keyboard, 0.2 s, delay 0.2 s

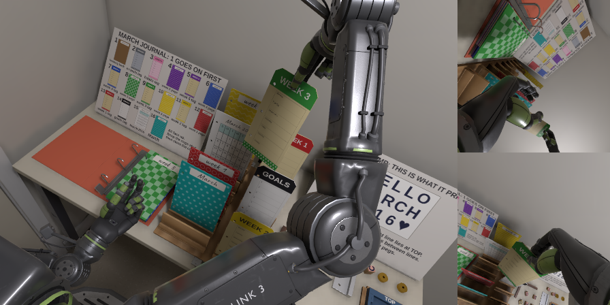R 208 350 482, -15 99 -5, 44 11 89, 0, tips 17 42 123, 20 54 125, 6 49 124, -10 42 56, -22 41 51. L -113 635 380, 39 -78 50, -33 -62 -71, 31, tips 15 -24 124, 24 -70 125, 6 -70 125, -10 -40 66, -21 -39 60. Base. Camera 824, 15 77 62, 98 -19 0

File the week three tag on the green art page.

R> a46 f6 w2 k2 j3 L> r4 i2
